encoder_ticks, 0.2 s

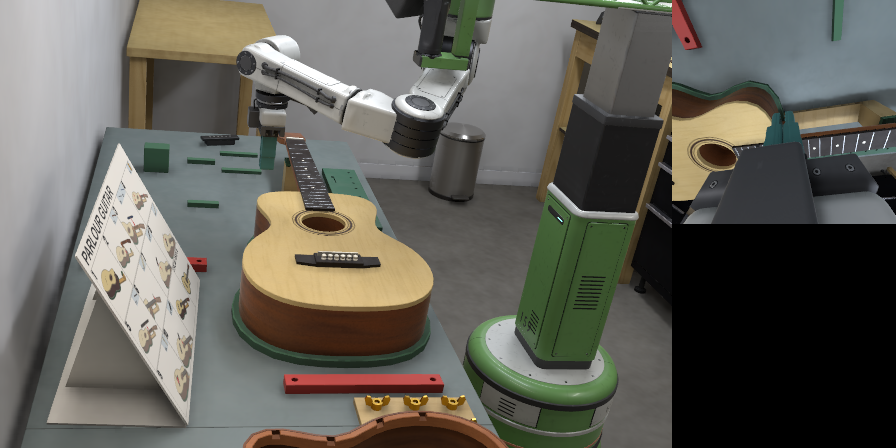R joints -70 81 83 112 -84 -100 -42, 720 102 1022, 0 0 -100, 2 -100 0, 6. Torso joints 447. Base. Camera 912 1690 1624, -20 -89 -41, -98 16 12
1251,2972,2994,3318,1091,913,1572,6,447,0,0,2048

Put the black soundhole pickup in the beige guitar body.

1350,2967,3002,3325,1097,918,1448,42,444,0,0,2048
